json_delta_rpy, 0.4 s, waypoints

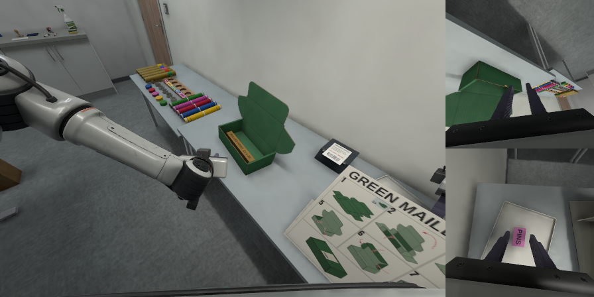R 293 -698 72, -33 -18 -93, -47 88 0, 54. L 497 31 152, 76 -8 -64, 12 99 1, 34. Base. Camera 149 -3 571, 68 -2 -74, -3 -100 0

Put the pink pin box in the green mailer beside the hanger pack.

{"right": {"position": {"x": -1.1, "y": -0.2, "z": -49.9}, "rotation": {"roll": 0.0, "pitch": 0.0, "yaw": 0.8}}, "left": {"position": {"x": 0.1, "y": 0.0, "z": 0.0}}}
